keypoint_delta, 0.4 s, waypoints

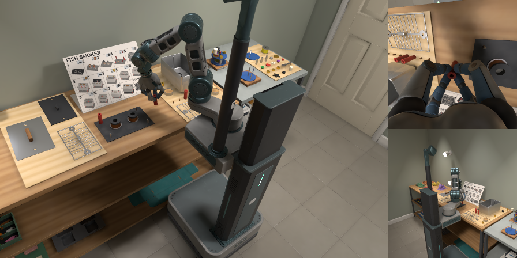R -125 933 1231, 22 96 18, -97 20 14, 13, tips 0 -16 156, 17 0 157, 0 16 157, -16 0 157. Base. Camera 1063, 6 68 73, 100 -9 0

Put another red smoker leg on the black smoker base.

R399499400486505493511499492t500513494i480500489m500479488r521500488 B500500500
